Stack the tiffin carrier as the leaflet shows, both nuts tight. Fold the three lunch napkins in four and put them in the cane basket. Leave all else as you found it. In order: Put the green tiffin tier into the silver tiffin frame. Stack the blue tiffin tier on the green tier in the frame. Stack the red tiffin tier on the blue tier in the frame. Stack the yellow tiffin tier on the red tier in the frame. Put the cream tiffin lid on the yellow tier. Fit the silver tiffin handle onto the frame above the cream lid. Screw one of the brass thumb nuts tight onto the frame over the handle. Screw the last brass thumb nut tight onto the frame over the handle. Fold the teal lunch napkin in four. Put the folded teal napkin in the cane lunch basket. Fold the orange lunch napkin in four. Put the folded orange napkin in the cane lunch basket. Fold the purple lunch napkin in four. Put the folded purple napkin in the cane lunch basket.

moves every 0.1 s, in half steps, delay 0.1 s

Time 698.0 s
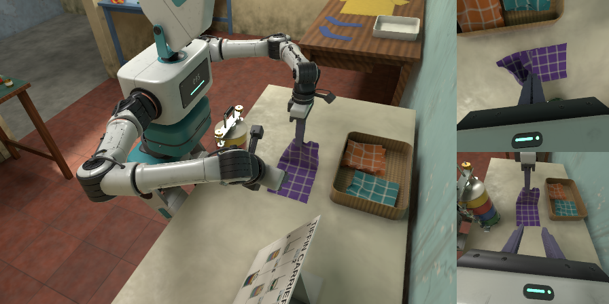C542 R522659404539571558583500444049e421623371 L548685464500600494459495409002e538629541

hold
L504502508
L506508515
L510516522
L513522530503500499500
L514524534
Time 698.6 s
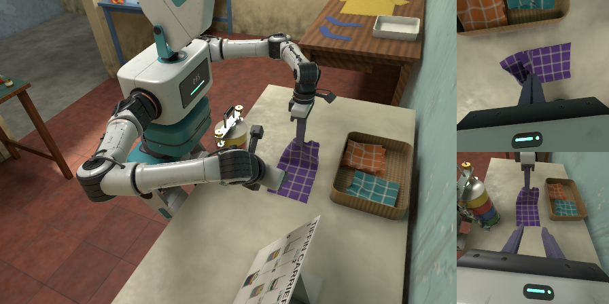C542 R522659404539571558583500444049e421623371 L550688469501600495459495409002e539631546

L516526535502500501500
L516528535
L516530535502500501500
L515532532
L513532530
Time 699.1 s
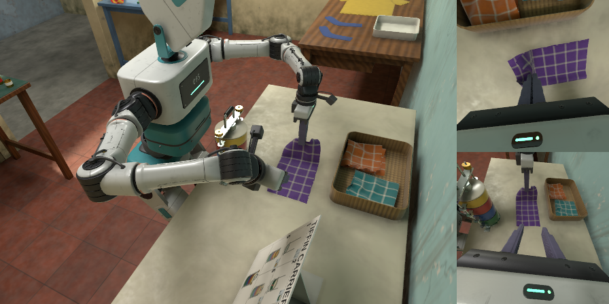C542 R522659404539571558583500444049e421623371 L555696478500600496459496409002e540635554

L511532529502500501500
L511532525
L510532522502500501500
L508532520
L507530517
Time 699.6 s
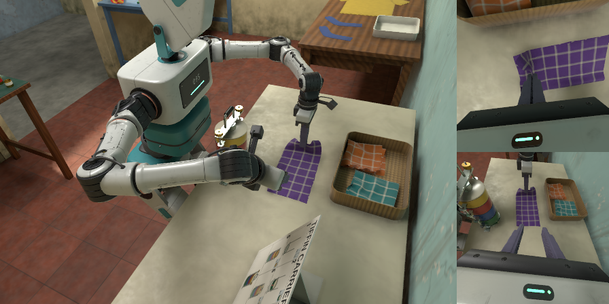C542 R522659404539571558583500444049e421623371 L557705485500600497459497409002e540640560

L506530515502500501500
L504530508e499506502
L503528505
L499518502
L499512502503500499512
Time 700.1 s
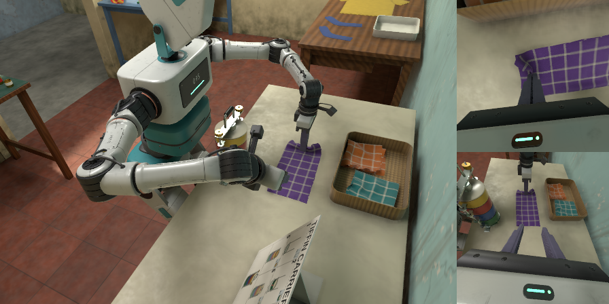C542 R522659404539571558583500444049e421623371 L558712487499600498459498409002e540642561

L503506505
L506502508503500499523
L506498513
L506496513502500501534
L505498510500500500500
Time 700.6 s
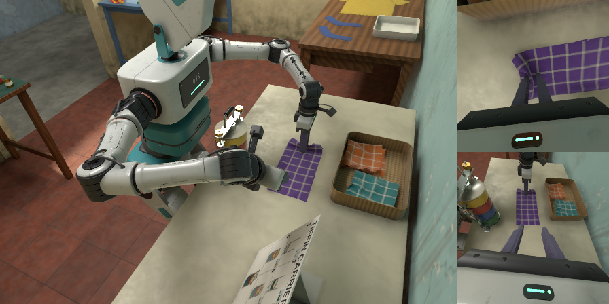C542 R522659404539571558583500444049e421623371 L559713490500600500459500409036e540642562

L505498510500500500509
L503500509
L504500508
hold
hold
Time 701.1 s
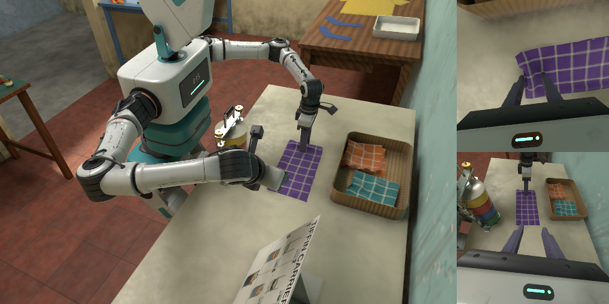C542 R522659404539571558583500444049e421623371 L560713492500600500459500409045e539642564

hold
L499500502498500499492
L499500502498500499487
L499502502497500501500
hold
L500504500
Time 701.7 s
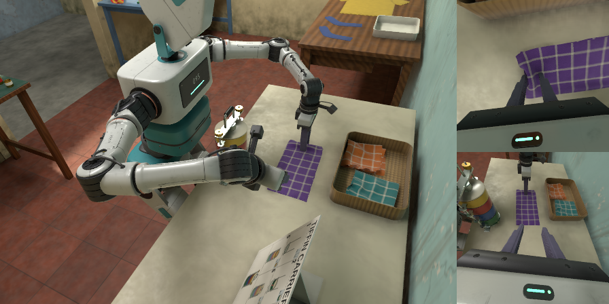C542 R522659404539571558583500444049e421623371 L560713492500600498459498409032e539642565

L500508500
L500510500
L500508500
hold
L500506500500500500495
L498506499
L499506497499500502490
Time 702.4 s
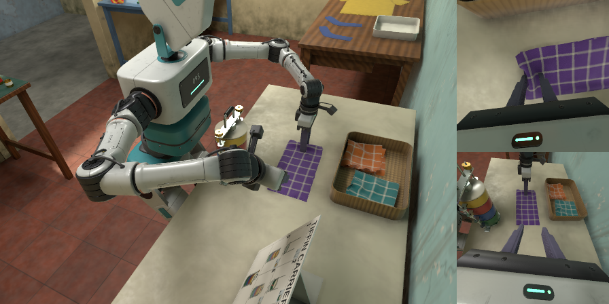C542 R522659404539571558583500444049e421623371 L560714492500600499459499409032e539643565

L497506495497500501490
L497506495497500501497
L497506497
L496506494500500500493
hold
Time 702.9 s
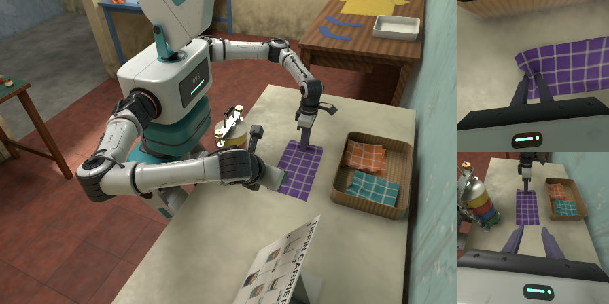C542 R522659404539571558583500444049e421623371 L560714491500600498459498409016e539643564

L496506494497500501497
hold
L497506497499500502493
L496506494499500502493
L496506494497500501495
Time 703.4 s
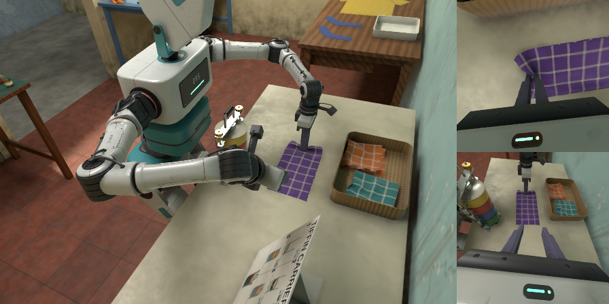C542 R522659404539571558583500444049e421623371 L559714490499600497459497409010e539643564

L496506494497500501495
L497506497500500500495
L497506497
hold
hold
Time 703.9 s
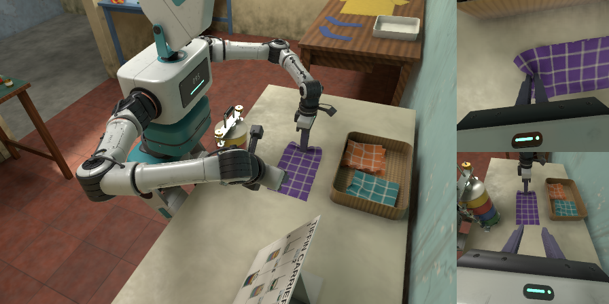C542 R522659404539571558583500444049e421623371 L559714489499600497459497409009e539644564

L498504499
L498502499
L498500499
L500500500
L500498500
hold
L501494498
L499490497
L497486495
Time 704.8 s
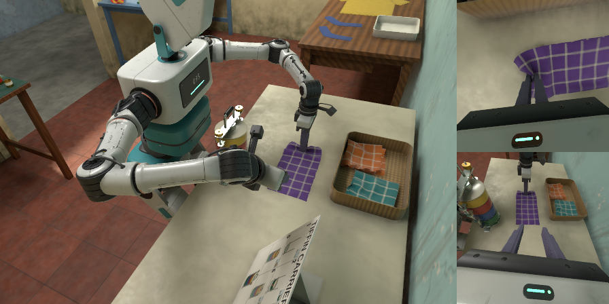C542 R522659404539571558583500444049e421623371 L559713489499600497459497409009e539643564

L496482492498500499500
L497480491
L495478490
L494476485
L494476485497500501500e502486488
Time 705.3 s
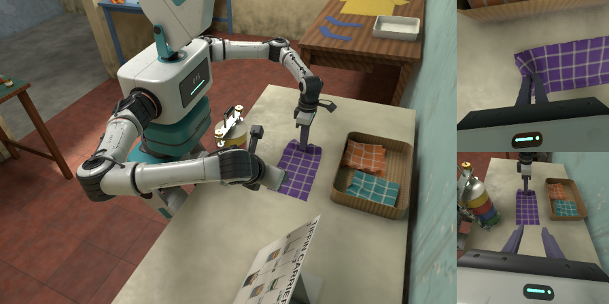C542 R522659404539571558583500444049e421623371 L558707487500600496459496409009e540641562

L496480488e501486490
Re500504500 L497484491e500488494
L497490495
L499496497
hold
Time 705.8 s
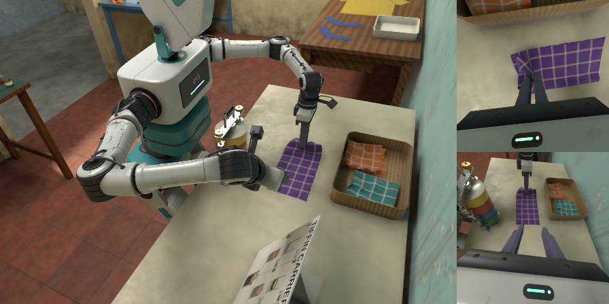C542 R522659404539571558583500444049e421623371 L557703484499600495459495409009e540638560

hold
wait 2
L501506504
L504510508
L505514510503500499500
L506516513
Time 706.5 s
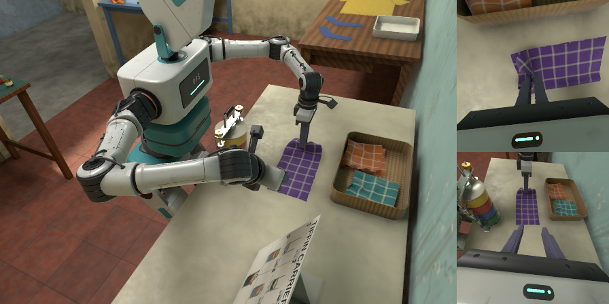C542 R522659404539571558583500444049e421623371 L557705485499600496459496409009e540639561

L504518512
L504518512502500501500
L505518510
L504516508503500499500
L502518507
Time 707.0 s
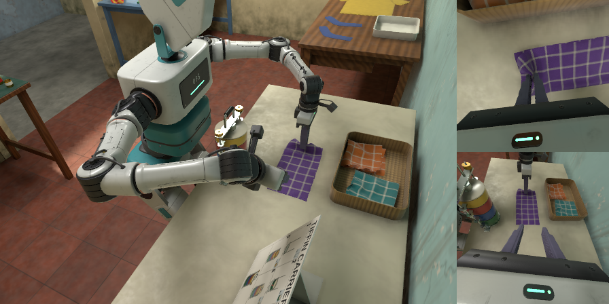C542 R522659404539571558583500444049e421623371 L559709488499600497459497409009e540641563

L502518507
L503514505502500501500
L501510503503500499511
L503506505
L503502509500502500521
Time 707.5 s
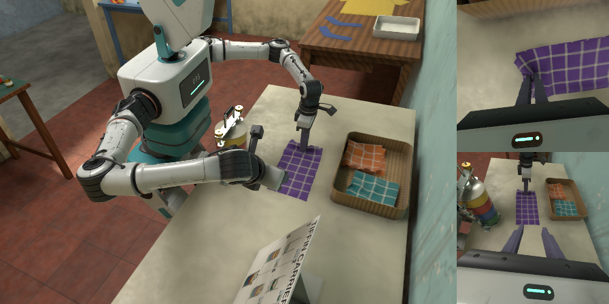C542 R522659404539571558583500444049e421623371 L559713489500600499459499409009e540643563

L504498512
L505496510500500500531
L505496510
L505498510500500500537
L506500508
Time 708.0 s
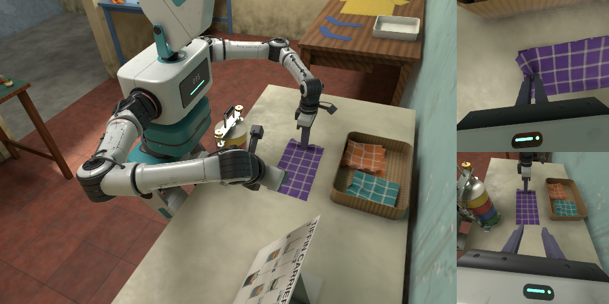C542 R522659404539571558583500444049e421623371 L560712493500600499458499409031e539642566

L502500507
L501500504
hold
hold
L500506500
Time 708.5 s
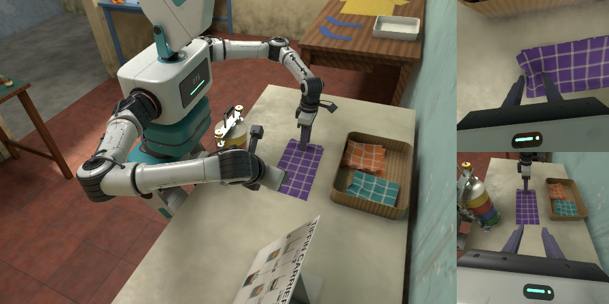C542 R522659404539571558583500444049e421623371 L561712494500600499458499409046e539642566

L500510500
L500510500
L500508500
L500506500
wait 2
L499506497500498500496
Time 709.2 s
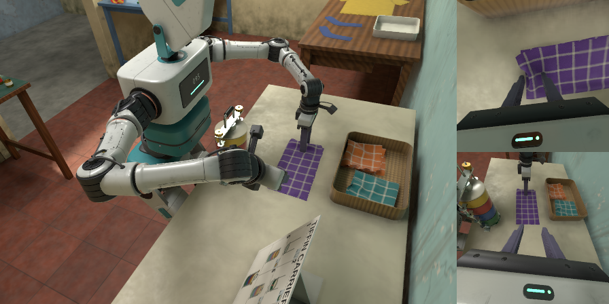C542 R522659404539571558583500444049e421623371 L561714494500600499458499409046e539643566

L497506495502498501491
L497506495502500501500
L497506495500500500486
L497506497
L497506497500500500495
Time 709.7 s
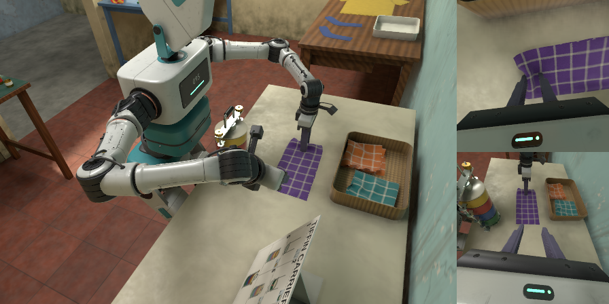C542 R522659404539571558583500444049e421623371 L560714492500600498459499409031e539643565

L496506494
L497506495502500501496
L496506494
L497506497500500500495
L495506496
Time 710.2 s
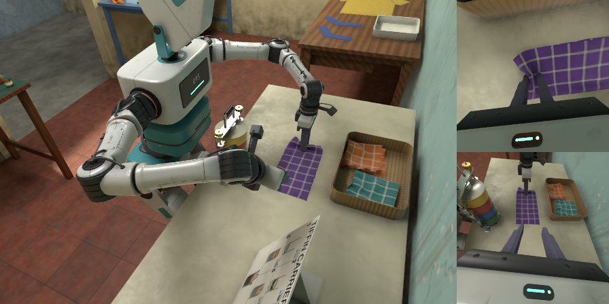C542 R522659404539571558583500444049e421623371 L560714491500600498459499409017e539643564

L497506497500500500495
L496506494
L496506494502500501493
L496506494502500501494
hold
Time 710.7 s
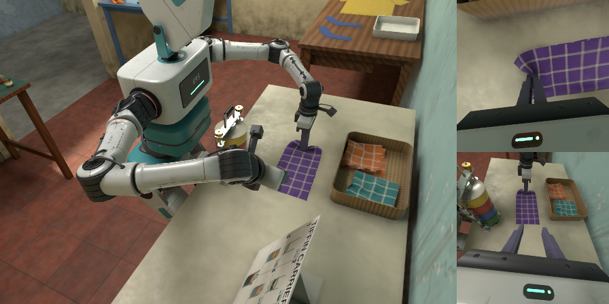C542 R522659404539571558583500444049e421623371 L559714490500600499459499409005e539643563

L497506497500500500495
L497506497
L497506497
hold
hold
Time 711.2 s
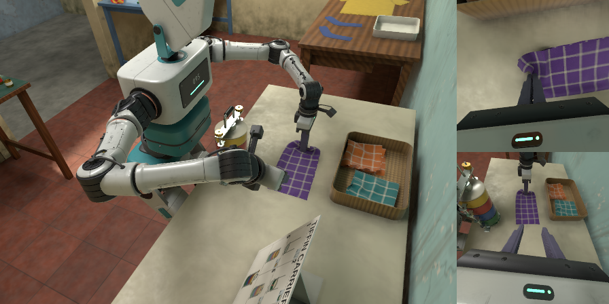C542 R522659404539571558583500444049e421623371 L559714489500600499459499409003e539643562

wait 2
L496500499
L495494496
L496482492498500499500
L496470488
L493466483e502478488
L492464480497500501500
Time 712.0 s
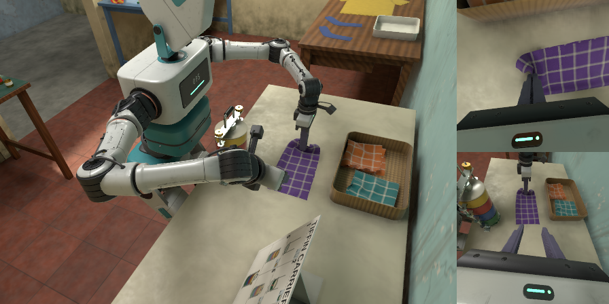C542 R522659404539571558583500444049e421623371 L558708486500600498459498409003e540640561

L490464478
L489464475
L488464473498500499500
L489464471
L487464468
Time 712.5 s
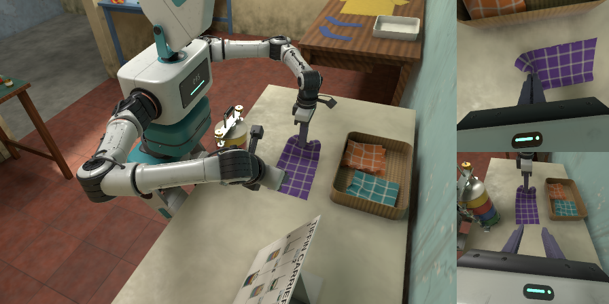C542 R522659404539571558583500444049e421623371 L555698479500600496459497409003e540636555

L486464466498500499500
L484468465
L484470465498498499500
L486472466
L485476468498500499500
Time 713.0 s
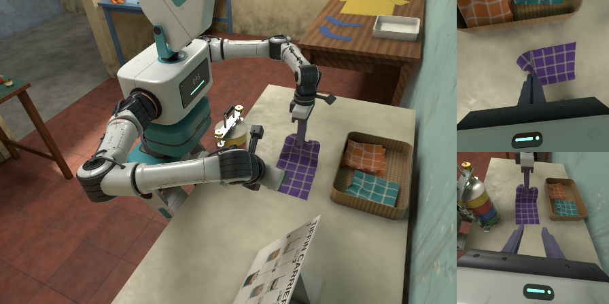C542 R522659404539571558583500444049e421623371 L551689470501600495460496409003e539632547

L487484475
L493490483
L499494491
hold
hold
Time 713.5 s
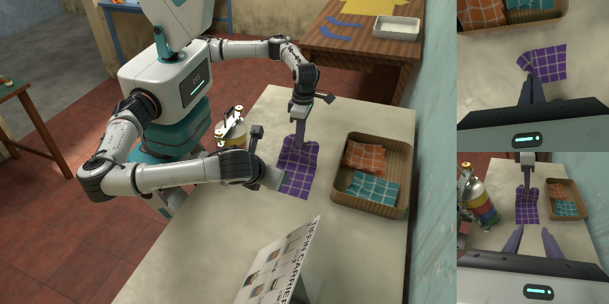C542 R522659404539571558583500444049e421623371 L549686466501600494459495409003e538631543

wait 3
L497502495
L495504490e497492495
L491506482e496496486
L491510476e495506477
L488516473e494506475
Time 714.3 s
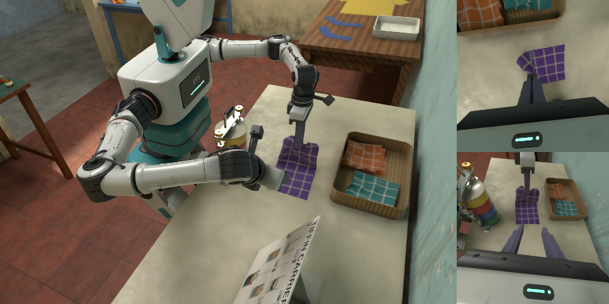C542 R522659404539571558583500444049e421623371 L548687463501600494459495409003e537630539

L488518473
L489520471
L489524471
L488526473
L488528473498500499500
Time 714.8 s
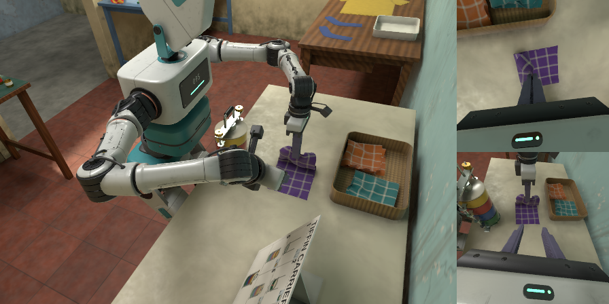C542 R522659404539571558583500444049e421623371 L544693455501600495459496409003e535633532

L490528473
L489530475
L489532475
L491532476
L494530481
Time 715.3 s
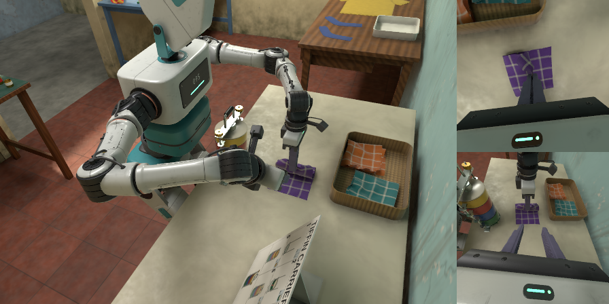C542 R522659404539571558583500444049e421623371 L541702448501600494459495409003e532638526

L492528485
L496522488500500500500
L496516492
hold
hold
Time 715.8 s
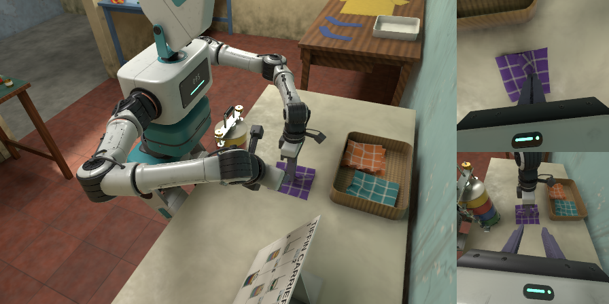C542 R522659404539571558583500444049e421623371 L540708444501600494459495409003e531640523

hold
hold
L501506498
L501512498
L498512499
L499508497500500500510
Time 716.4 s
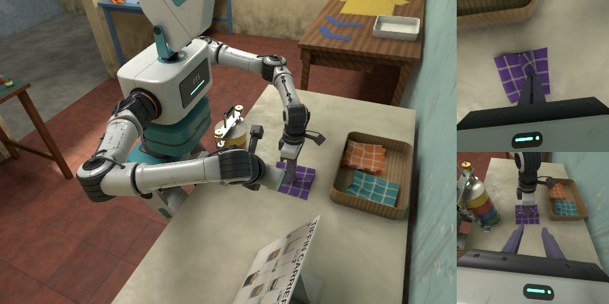C542 R522659404539571558583500444049e421623371 L540710444501600494459495409003e531641523

L499506496
L496504492498500499520
L495502490
L495500490500500500529
L495498490500500500500
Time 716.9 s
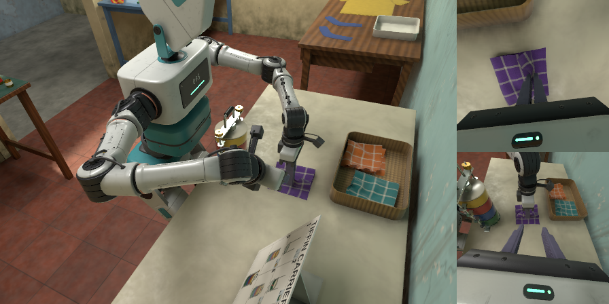C542 R522659404539571558583500444049e421623371 L539710442501600494459495409028e530642521

L497498491498500499500
L497500491
L495502490498500499500
L494502487496500499500
L494502485496500501497e498494493
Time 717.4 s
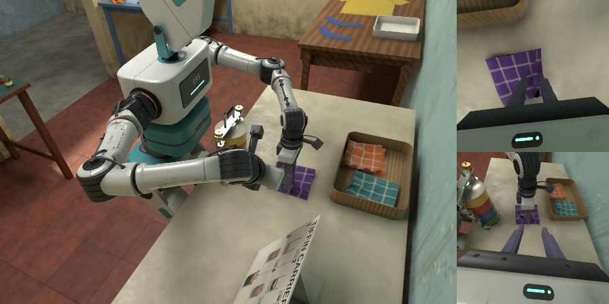C542 R522659404539571558583500444049e421623371 L538711439502600492459494409032e529642519

L492502485497500503497e496496494
L494500485497500501493
L494498485496500501500
L492500487495500503490
L492500487495500503500
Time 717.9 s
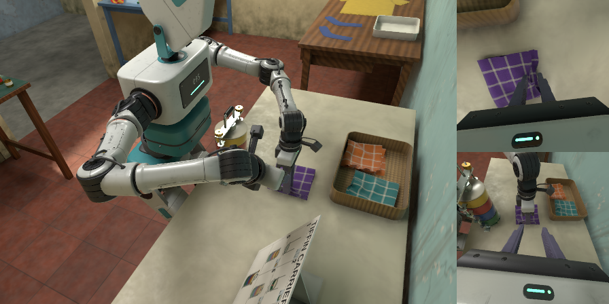C542 R522659404539571558583500444049e421623371 L536711435500599489459490409022e528642518

L492500485
L493498483497500501500
L492496485497500501500
L494490487
L497482491
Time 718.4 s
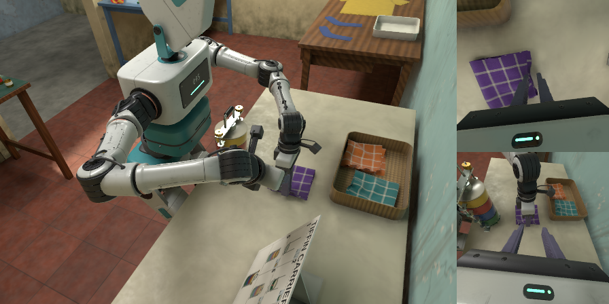C542 R522659404539571558583500444049e421623371 L534710431499599486459487410022e526642515

L499474497
L501468503
L508472509500502500500
L509478516503506499500
L512480521504506499500
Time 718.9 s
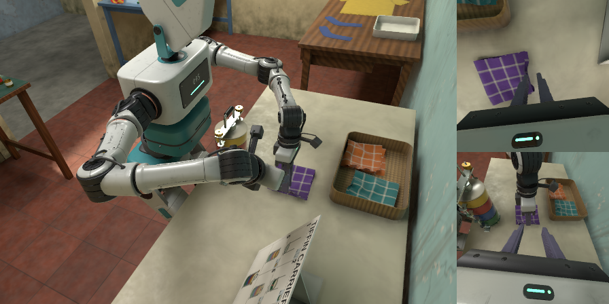C542 R522659404539571558583500444049e421623371 L535703432499599486458487410022e527639516

L515478524504506499500
L520478530504508499500
L521482532503508499500
L520486530503506499500
Re500500500 L517490525504504499500e508486515
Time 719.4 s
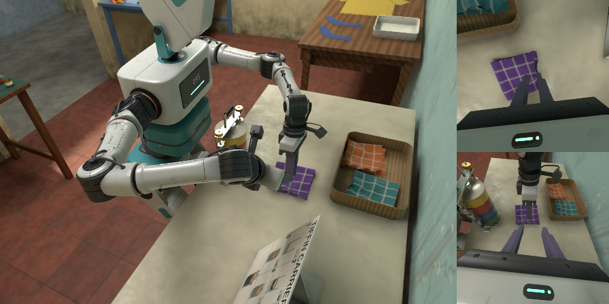C542 R522659404539571558583500444049e421623371 L539697439499599489452490413022e530636521

L510494514
hold
hold
hold
L497500501500504500500
L497502503500508500503
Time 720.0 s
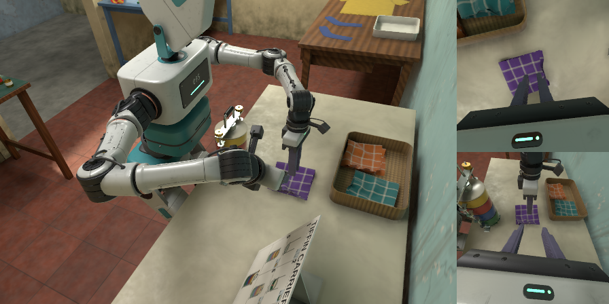C542 R522659404539571558583500444049e421623371 L541696442499600491451492413022e531634522

L496504505501516498500
L494504506501524498504
L491506508501526498500
L491506508503528499503
L491506508503530499500
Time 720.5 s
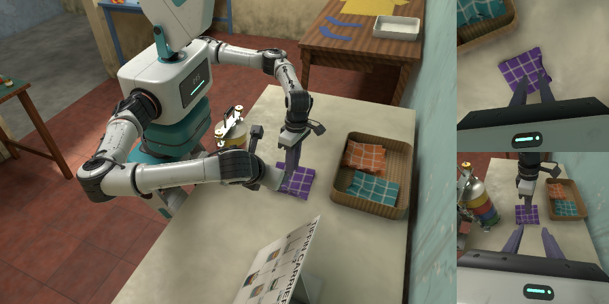C542 R522659404539571558583500444049e421623371 L539697444499600492435493425028e531635524

L491506508503530499500
L492506510501530498500
L491506509501530498504
L491504508503530499500
L489506507503532499500
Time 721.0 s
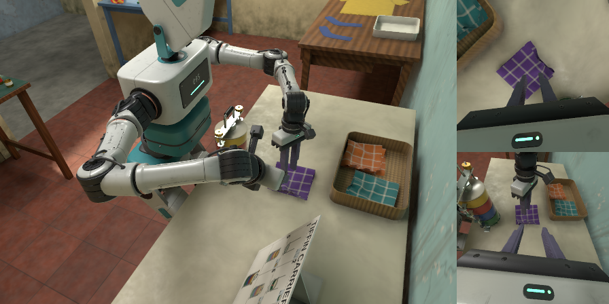C542 R522659404539571558583500444049e421623371 L537699446499600494415495447032e532637525

L489506509501532498500
L492506510501530496504e504492506
L493506508503530497500e501492504
L491506508503530499500
L491506508503530499500
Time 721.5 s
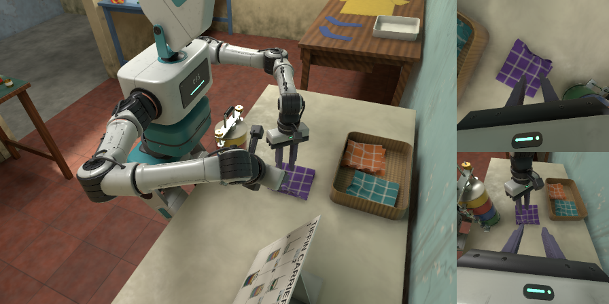C542 R522659404539571558583500444049e421623371 L534701448499600496403498474036e533636526

L491504509501530498503
L491506509501530498500
L491506508503530499500
L491506508503530499500
L491506508503530499504
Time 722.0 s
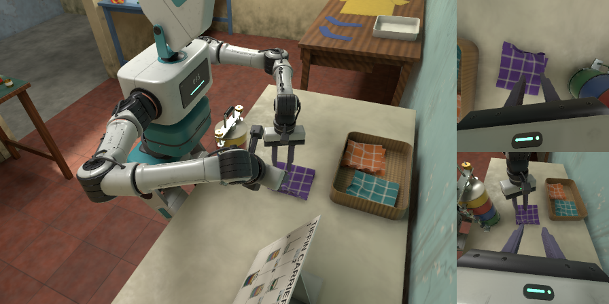C542 R522659404539571558583500444049e421623371 L532702451500600498400500504039e533637527

L492506510503530499500
L491506509501530498500
L491506508501528498500
L494508506503526499500
L496512505503520499500
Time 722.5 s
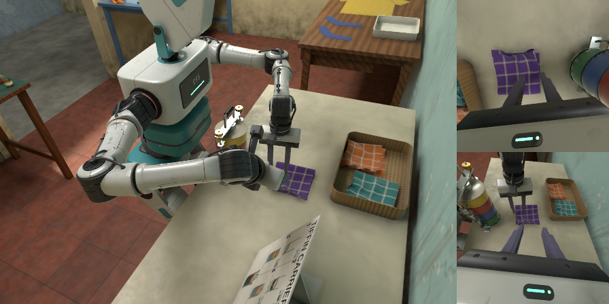C542 R522659404539571558583500444049e421623371 L529704453501600499405501532043e534638528

L497514503501512498503
L497516503500506500500
L497518501500502500500
L500520500e500502500
L501520498
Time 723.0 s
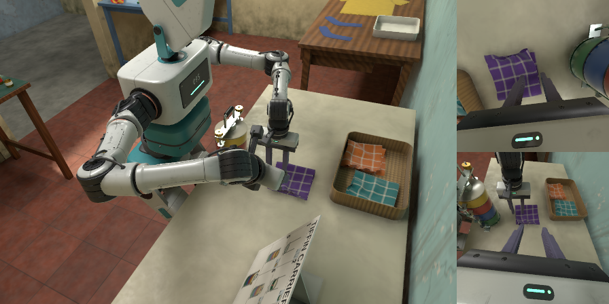C542 R522659404539571558583500444049e421623371 L529708454502600500408502540045e534640529

L500518500
L500518500
L500518500
L500516500
L500510500
